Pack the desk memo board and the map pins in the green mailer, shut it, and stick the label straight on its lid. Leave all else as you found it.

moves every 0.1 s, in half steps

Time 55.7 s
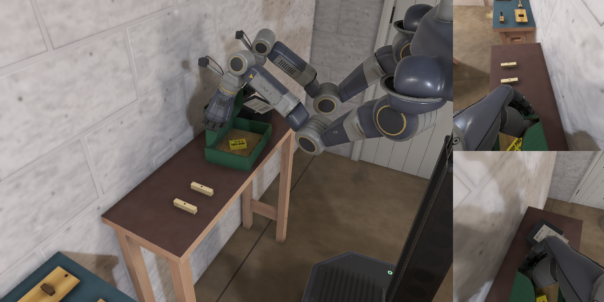C536 R505643552435575486541550576004t514537623i521553623m504560626r488563622l472555609e586641526 L482643502470574560532449580008t513465624i521445625m505440626r488435622l472446609e562636462

Rt505508498 L503504505503498497500t502496499
Rt505512497i500498500m500493498 Lt502495499i500502500m499504499r500501500
Rt506513496i500497499m500493497 Lt502494498i500502499m499504498
Lt502493498
Rt506511496i500499499 L502502504t502494498
R498504496496496502500t506510497i500499500m500494498 L502502504502504499500t502493498i500502499m500506498r500501500
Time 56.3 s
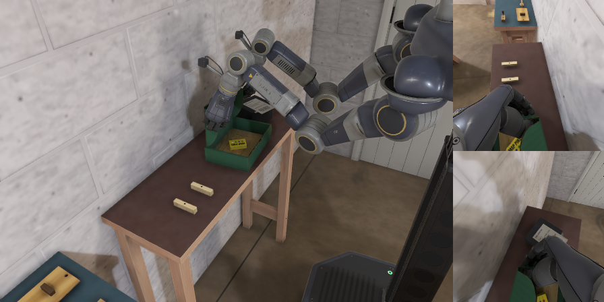C536 R505643552435575486542550576003t514538623i521553624m504561626r488564622l472555609e586641526 L482643502470575559531449580005t513464623i521447624m504439626r488436622l472446609e562635462

R498502496501492502500m500493498 L501502502500508504500t503489497i500504499m500507498r500502499
R499502498506484504500t506513496i500497499m500492497 L500500500498514510500t503487496i499505498m500508497
R500500500513478505500t505512496 L500498500493522514500
R499498503519474507500t505511496m500493497 L499498498491526519500t502489496r500501500
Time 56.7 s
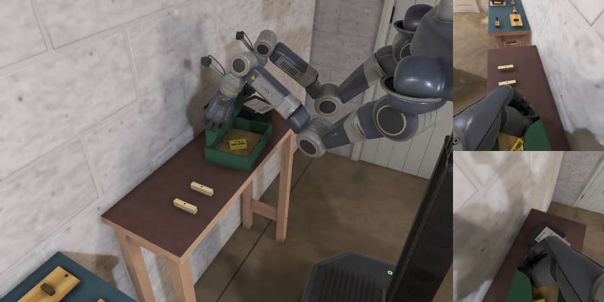C536 R505643552436575485534545583002t516539623i521553624m504560626r488563621l472555609e588643526 L482643502471575559542455578003t514462623i520447624m503440626r488437621l472446609e563638460

R499498503521472508500t504509497i500498499e527520516 L498496496492528521500t501492497
R502496504521472508500t502505499i500499500m500497499 L497494495492528521500t500496499i500502499m501503499
R503492505521472508500t499500500i500499500m500501500r500501500 L496492495491528524500t500501500i501500500m500499500r500499500
R501492506523472507500t499498500i500501500m500503501r500502500l500502500 L496492495491528524500t500502500i500498500m500497500r500498500l500498500
